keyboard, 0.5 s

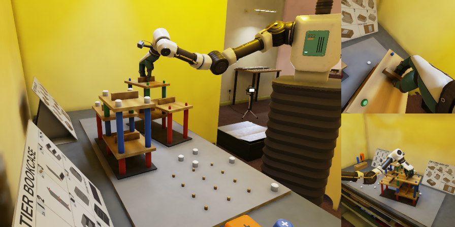R -123 173 1165, -1 100 3, -65 -3 76, 15, tips 14 30 124, 23 60 125, 4 60 125, -10 43 56, -22 42 51. Base. Camera 450, 0 30 96, 100 -1 0

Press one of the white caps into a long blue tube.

> z16 thumb 0 -1 0 index 0 4 0 middle 2 3 0 ring 0 -2 7 little 0 -1 6
